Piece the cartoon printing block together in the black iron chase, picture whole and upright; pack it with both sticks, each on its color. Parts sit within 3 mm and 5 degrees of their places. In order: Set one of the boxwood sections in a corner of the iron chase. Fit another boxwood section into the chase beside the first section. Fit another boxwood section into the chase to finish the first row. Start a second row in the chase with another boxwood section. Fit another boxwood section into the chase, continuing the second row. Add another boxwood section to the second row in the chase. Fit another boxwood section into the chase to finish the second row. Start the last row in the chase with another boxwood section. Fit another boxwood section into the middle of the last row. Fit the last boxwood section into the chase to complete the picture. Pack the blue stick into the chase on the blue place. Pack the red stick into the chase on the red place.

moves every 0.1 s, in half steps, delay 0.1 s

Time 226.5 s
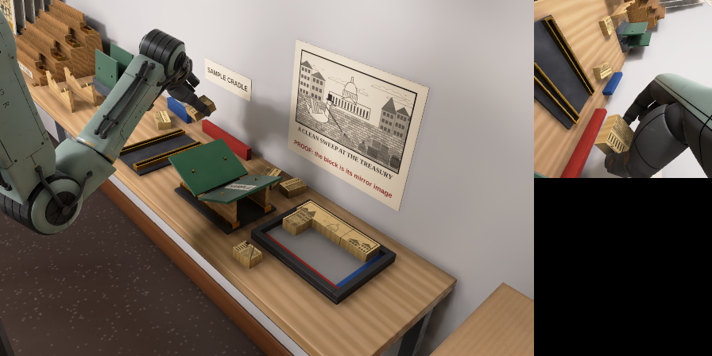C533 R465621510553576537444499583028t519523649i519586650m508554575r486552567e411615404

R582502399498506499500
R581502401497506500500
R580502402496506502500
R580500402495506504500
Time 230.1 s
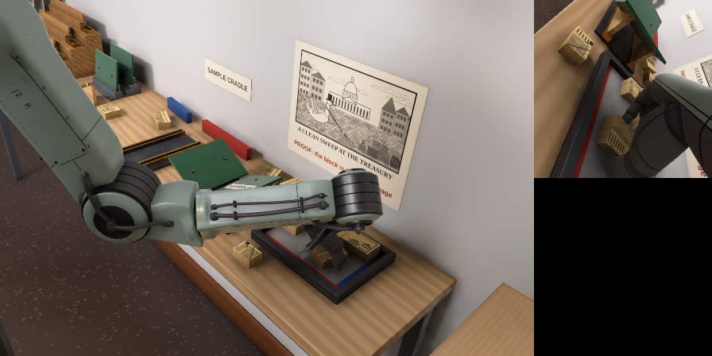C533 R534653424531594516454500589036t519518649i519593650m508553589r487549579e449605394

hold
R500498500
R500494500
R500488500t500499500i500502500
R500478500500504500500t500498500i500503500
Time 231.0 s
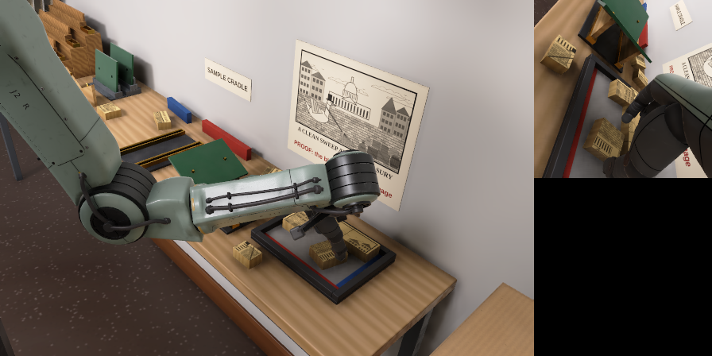C533 R534645424531595509472500596039t519516649i519596650m508553589r487548579e446607394

R501488506499574509500
R501494506500578507500
R501494506501576506500
R503496502503574507500
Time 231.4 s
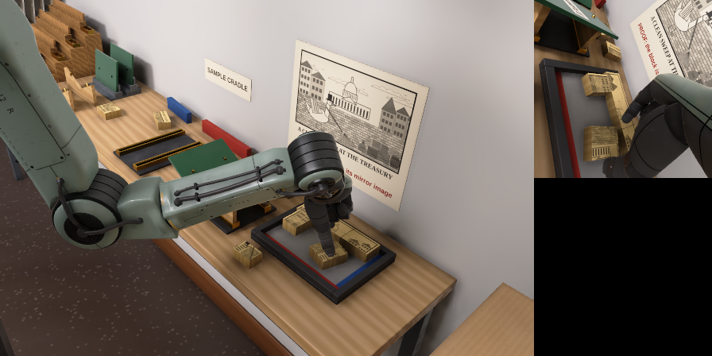C533 R534642425525597492528501596039t519516649i519596650m508553589r487548579e434611396

R503496502504572505500
R503496502504570505500
R503496502505568504500
R502498501505566504500
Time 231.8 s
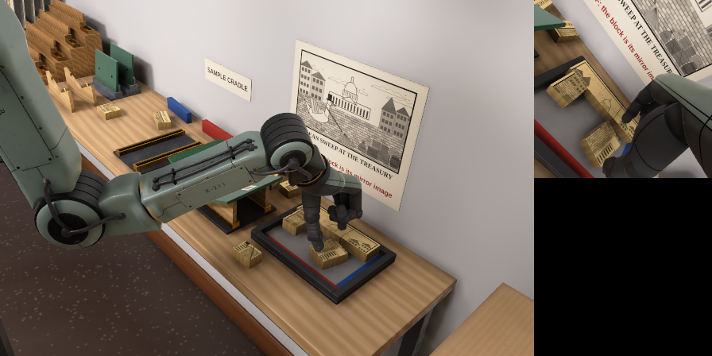C533 R534642425513598485574500568039t519516649i519596650m508553589r487548579e427613398

R502496501505566504500
R502496501506566502500
R503496500506566502500
R503496500506566502500
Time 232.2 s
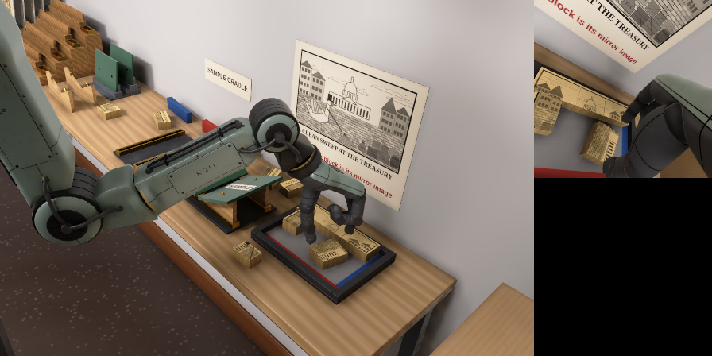C533 R534641425503599485597500523039t519516649i519596650m508553589r487548579e426613401

R503496500507568500500
R501496498508570499500
R500496500508570499500
R500496500507572497500
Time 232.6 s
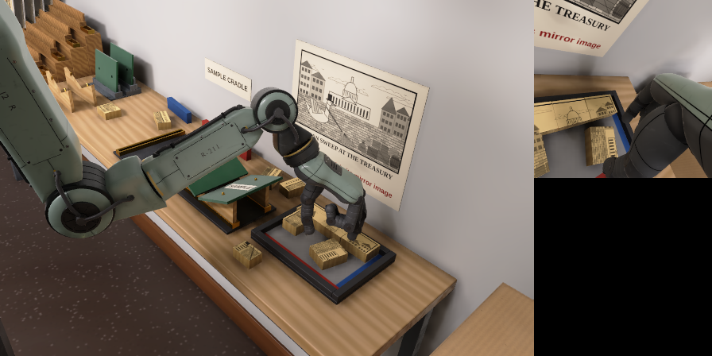C533 R534640424498600492596500471039t519516649i519596650m508553589r487548579e430612405

R501496498507576497500
R501498498505578496500
R500502500505574496500
R499506502505562496500
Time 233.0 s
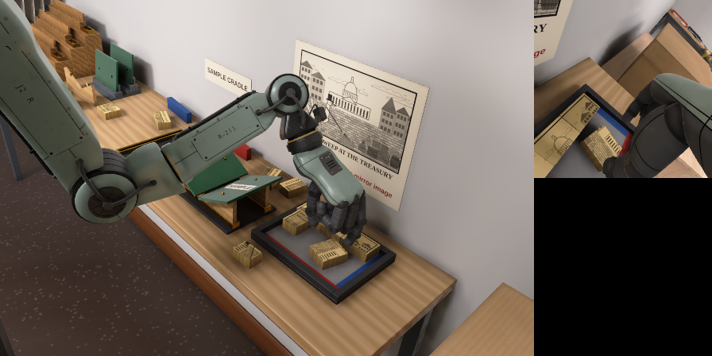C533 R534640424499600499564500423039t519516649i519596650m508553589r487548579e438609411

R500510500502542497500
R500512500500524500500
R500508500500510500500
R500500500500502500500
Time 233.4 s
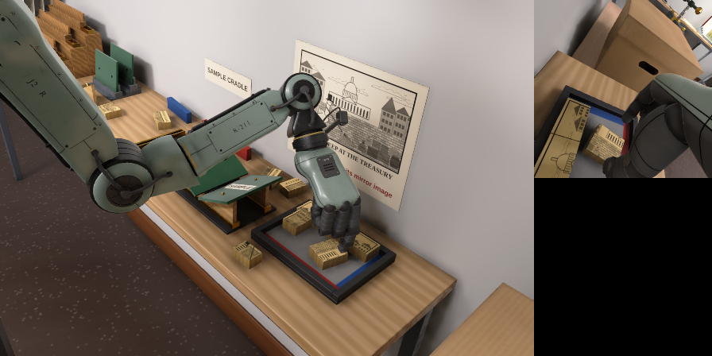C533 R534642424500600500546500411039t519516649i519596650m508553589r487548579e442607414

hold
R500500500
R500508500
R500524500
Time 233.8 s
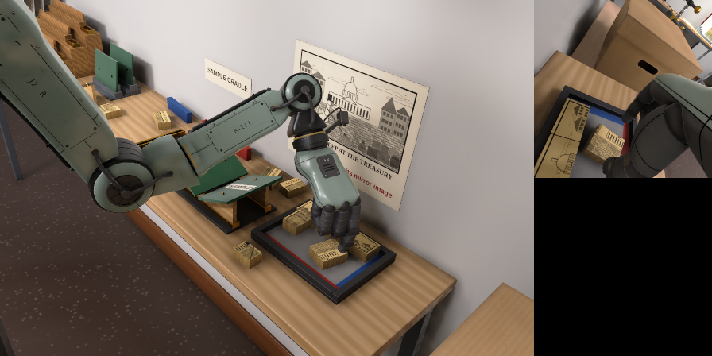C533 R534642424500600500546500411039t519516649i519596650m508553589r487548579e442607414

R498536499500502500500
R498540499
R500536500
R500528500
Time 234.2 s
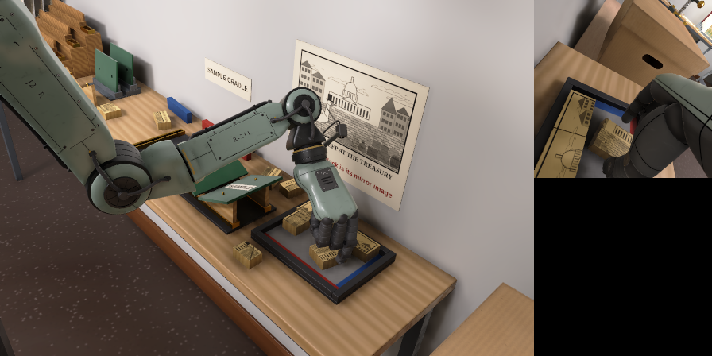C533 R534650424500600500545500411039t519516649i519596650m508553589r487548579e440608413

R500518500t501504500i500497500
R498508499t501506500i500495500
R498502499i500495500
R500500500t500504500i500495500
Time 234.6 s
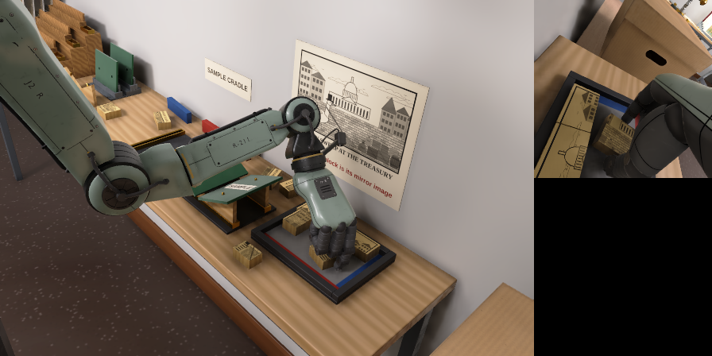C533 R534653424500600500545500411032t520521649i519592650m508553589r487548579e440608413

Rt500504500i500495500
Ri500495500
Rt500499500i500499500
Rt500503499i500496499
Rt500507499i501493499m500500497r500501497
Rt500511498i501490498m500500496r500500496
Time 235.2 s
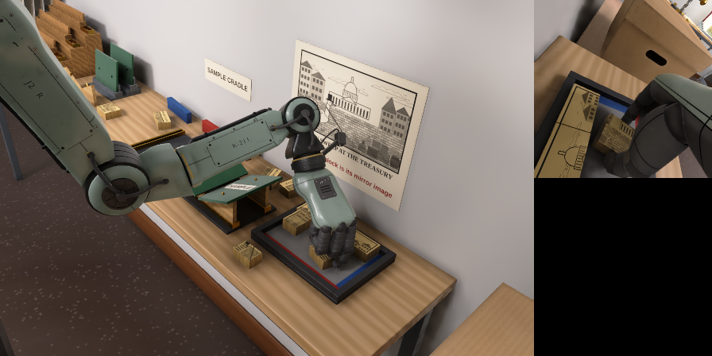C533 R534653424500600500545500411029t520523649i519588650m508553589r487548579e440608413

hold
R500492500t501511498i501490498m500500496r500500497
R499476502500498500500i501490499m500500496r500500497
R498464503500488500500r500500497
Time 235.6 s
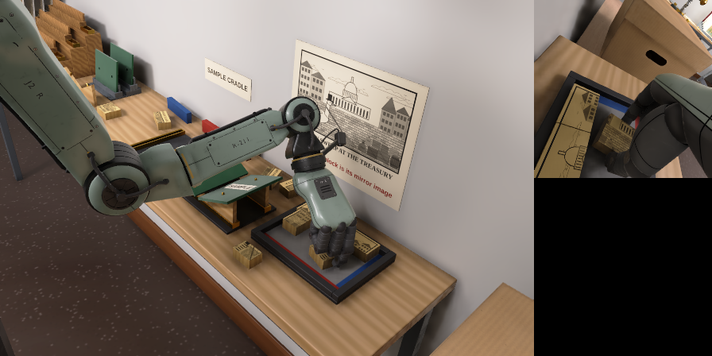C533 R534652424500600500545500411027t519524648i519588650m508553584r487549575e440608413

R494460505500472500500m500500496r500501497
R490464510500454500500m500500496r500501497
R488476513500436500500
R485488514500424500500m500500497r500501497
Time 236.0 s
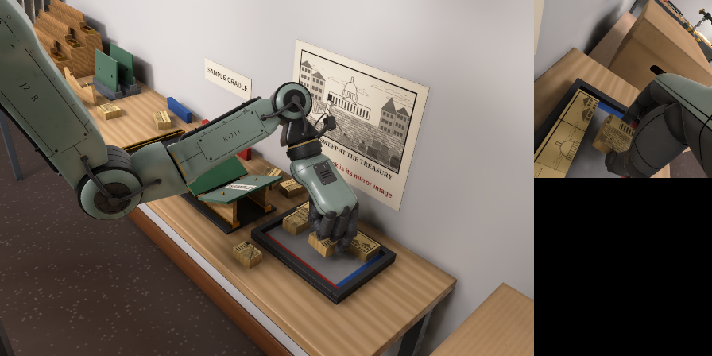C533 R533644426500600500567500426027t520524648i519588650m508553579r487549571e433611409

R484492516500422500500
R484492516501422498500m500501498r500501498
R484494516503424500500
R485494514502428501500r500501499
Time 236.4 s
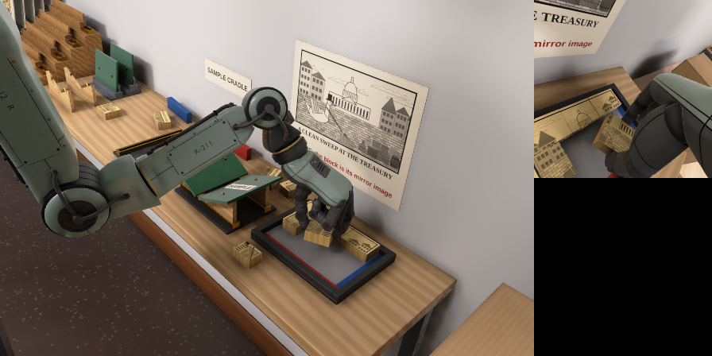C533 R529642430500600499597500477027t520524648i519588650m508554576r487551568e423614402

R487492515500430500500
R487494515501430498500
R488496513503430500500
R488498513502428501500
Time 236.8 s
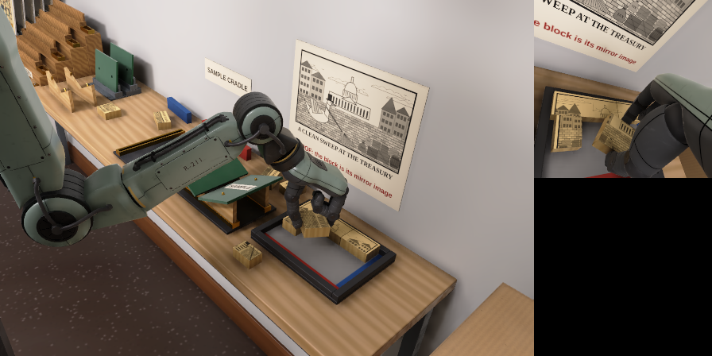C533 R526640433501600499595500530028t520524648i519588650m508554576r487551567e421614400

R489502512502438501500
R491506509502456501500
R494506505502476501500
R498502503502490501500
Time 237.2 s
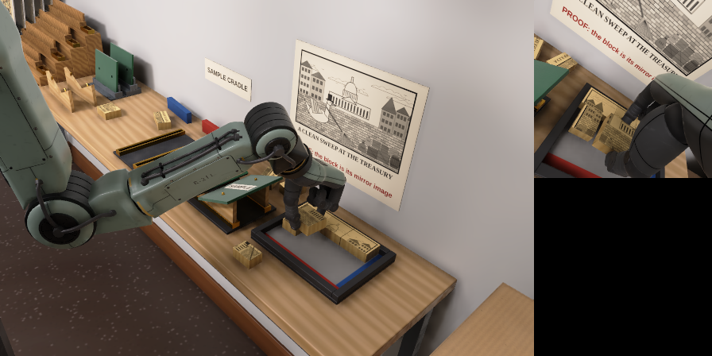C533 R524641435501600500576500566028t520524648i519588650m508554576r487551567e425614399

R500500500
hold
hold
R498510499
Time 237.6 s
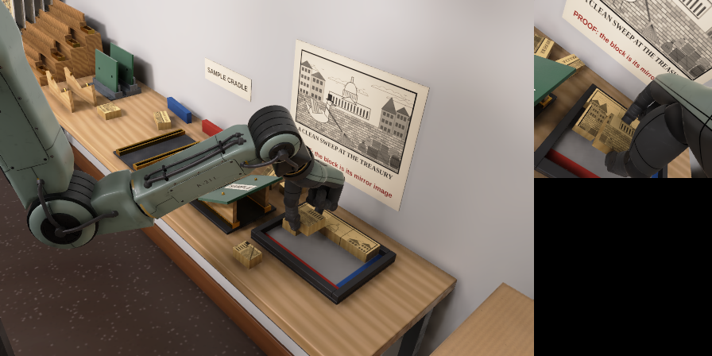C533 R524641435500600500574500567028t520524648i519588650m508554576r487551567e425614399

R500524497
R500534497
R498538499
R497534500
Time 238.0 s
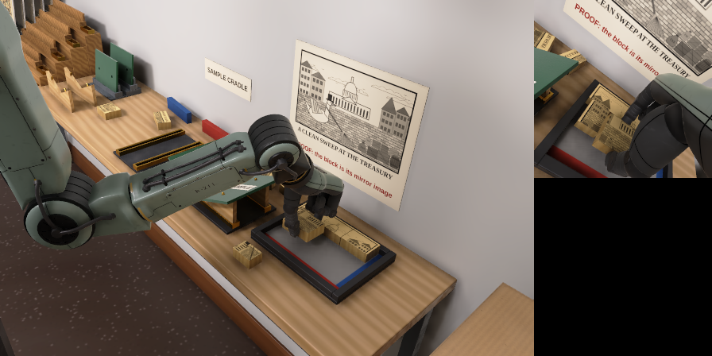C533 R524647435500600500574500567028t520524648i519588650m508554576r487551567e423614398

R497526500
R498516503
R496512505t500509499
R496512505t500504499i501495499
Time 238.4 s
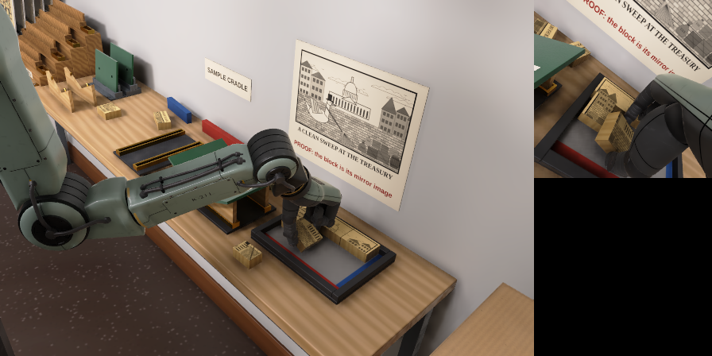C533 R524651435501600500574499567028t519524648i519588650m508554576r487551567e422614398

R498510503t501500500i500501500
Rt501500500
Rt501500500i500501500
Rt500499500i500501500
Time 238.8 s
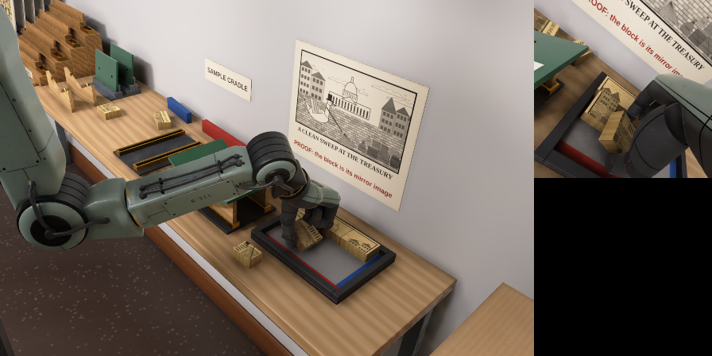C533 R523653436500600500574500567030t519523648i519590650m508554576r487551567e421614398

Rt500498500i500502500
Ri500502500
hold
Rm500499506r500498505
Rm500500507r500497508
R498498499505500494500m500500507r500498509
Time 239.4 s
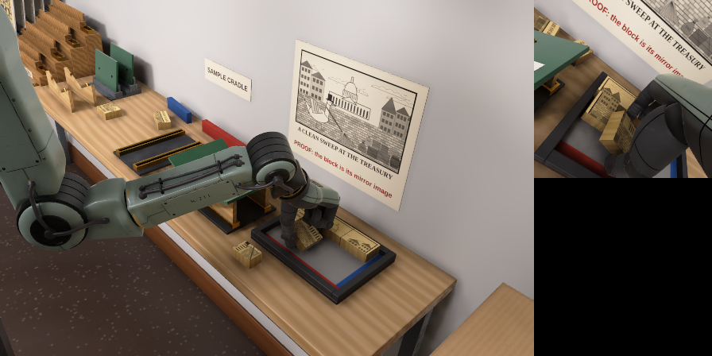C533 R523653436500600500574500567032t519521648i519592650m508553581r487549572e421614398

R496494495513500485500m499500507r500499507
R495492494520500480500m499499506
R495492496522500476500r500500503
R502494504518502478500m500500502
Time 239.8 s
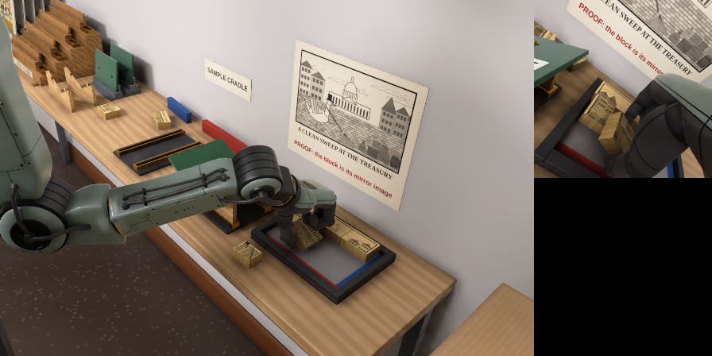C533 R523651436514598513573480566032t519521648i519592650m508552588r487548579e412616396

R510496510512502487500m500500501
R516498516507500493500m500500501
R519500518
R514500515
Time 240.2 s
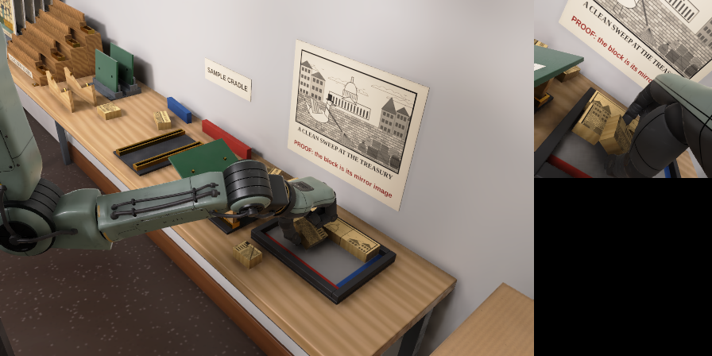C533 R526650439521596519571472564033t519520648i519592650m508552589r487549580e411616396

R509500509
R504500505
hold
hold
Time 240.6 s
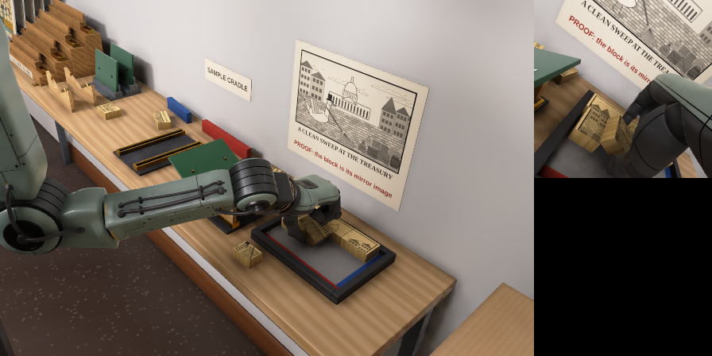C533 R528650440521596519571472564033t519520648i519592650m508552589r487549580e413616396

Rt500500501
R502498501503498507500t501498501i500502500
R503496500506498516500
R504496501509498526500
R504498501511496533500
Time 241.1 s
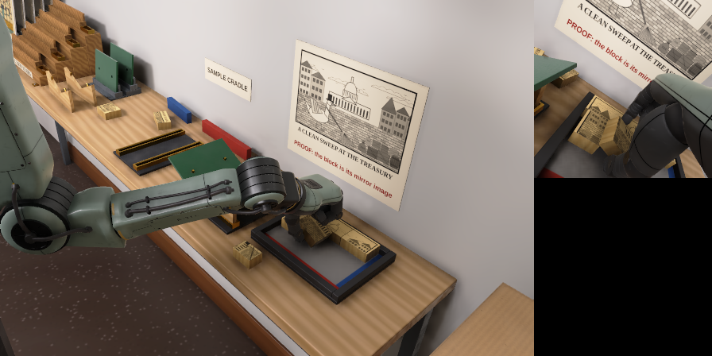C533 R527650441510597523573477564036t520518649i519594650m508552589r487549580e418615397

R504496501513496534500t500500499
R504494501513496534500
R504496501511496533500
R503498500509496529500
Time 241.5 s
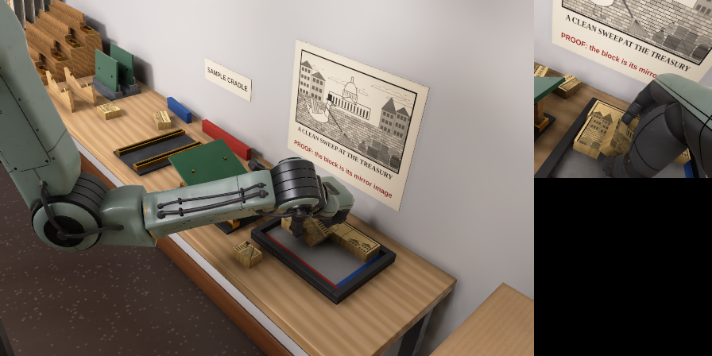C533 R527649441485594532575490565036t520518648i519594650m508552589r487549580e431612396

R503498500508498520500
R501498498503498512500
R500498500
R499498502500500503500
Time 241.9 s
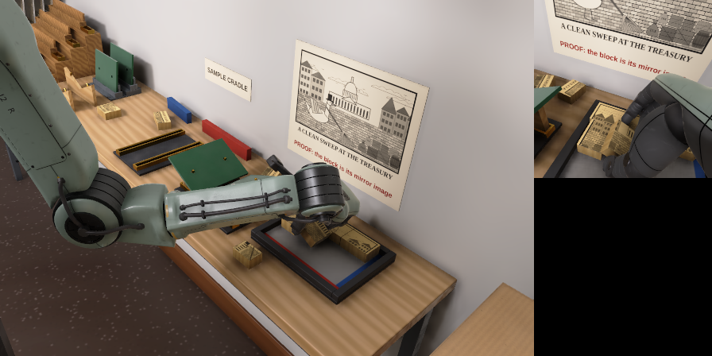C533 R527648441474590535575496566036t520518648i519594650m508552589r487549580e437610396

hold
Rt499502500i500498500
Rt499505500i500495500
Rt500505500i500495500
Ri500495500
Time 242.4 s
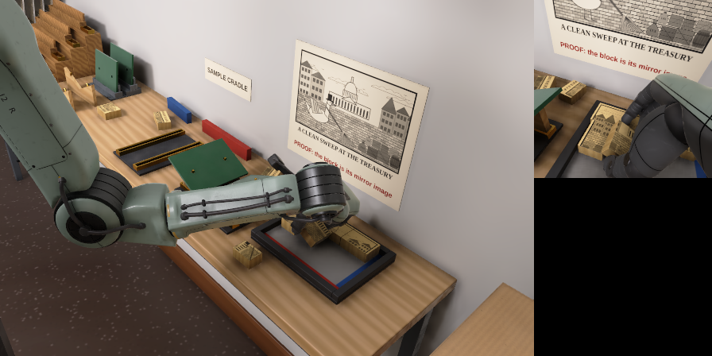C533 R527648441473590535575497566032t519521648i519592650m508552589r487549580e437610396

Rt500499500i500495500
Ri500495500
Rt501500500i500499500
Rt501506499i501496499m500500499r500500499
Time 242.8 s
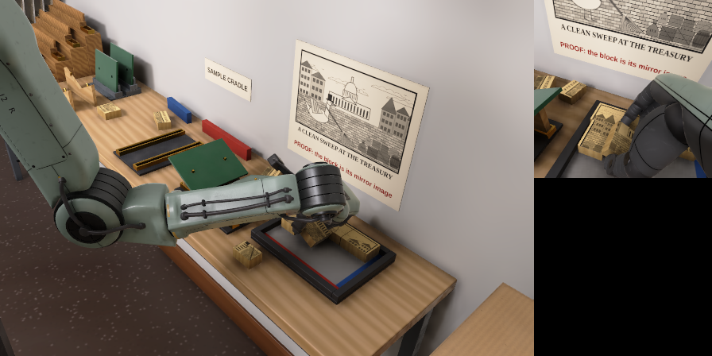C533 R527648441474590535575497566030t519520648i520588650m508552589r487549580e437610396

Rt501510499i501493499m500500496r500500496
Rt501511499i501491499
Rt500510499m500500496r500500496
Rt500510499i501489498m500500496r500500497
